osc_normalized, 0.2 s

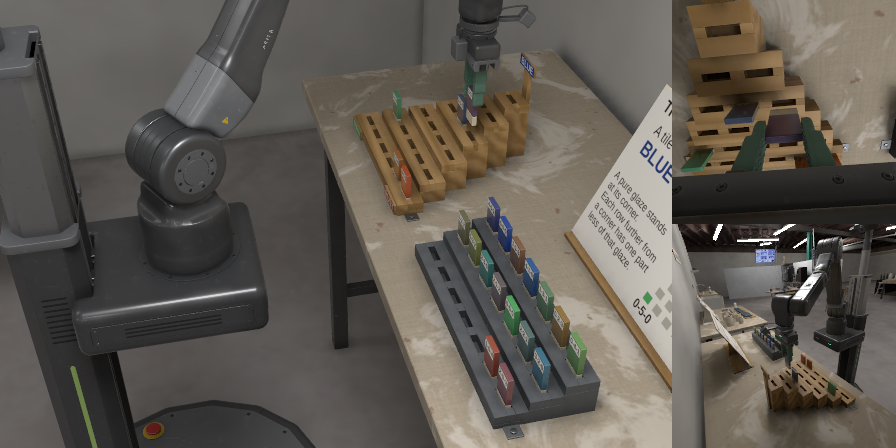R 614 216 989, -1 -1 -100, 0 -100 1, 35. Base. Camera 89 -1206 1802, 14 79 -59, 98 -20 -3

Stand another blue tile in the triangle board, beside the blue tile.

[-0.001, 0.006, -0.053, 0.000, 0.000, 0.000, 0.54, 0.000, 0.000, 0.000]
